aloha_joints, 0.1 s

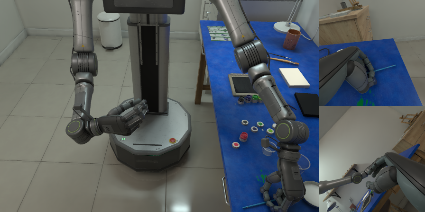R joints 31 0 51 111 -91 -16, 573 20 922, -68 71 18, 73 63 27, 22, tips 18 36 148, 28 76 149, 8 75 149, -12 48 79, -26 46 71. L joints 42 28 35 47 -42 5, 843 449 747, 14 -38 -91, -94 -34 0, 0, tips 21 -45 127, 23 -62 130, 8 -52 81, -12 -48 73, -25 -48 65. Torso joints 753. Camera 1259 119 1536, -74 -3 -67, -4 100 0
[0.732, 0.488, 0.616, 0.812, -0.726, 0.089, 0.00, 0.021, -0.045, 0.127, 0.023, -0.062, 0.130, 0.008, -0.052, 0.081, -0.012, -0.048, 0.073, -0.025, -0.048, 0.065, 0.548, 0.005, 0.895, 1.933, -1.588, -0.275, 0.19, 0.018, 0.036, 0.148, 0.028, 0.076, 0.149, 0.008, 0.075, 0.149, -0.012, 0.048, 0.079, -0.026, 0.046, 0.071, 0.753]

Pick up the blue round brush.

[0.719, 0.497, 0.681, 0.784, -0.766, 0.138, 0.00, 0.021, -0.047, 0.127, 0.023, -0.060, 0.129, 0.008, -0.053, 0.078, -0.012, -0.049, 0.070, -0.025, -0.049, 0.063, 0.547, 0.005, 0.897, 1.932, -1.588, -0.274, 0.19, 0.018, 0.036, 0.148, 0.028, 0.076, 0.149, 0.008, 0.075, 0.149, -0.012, 0.048, 0.079, -0.025, 0.047, 0.071, 0.753]
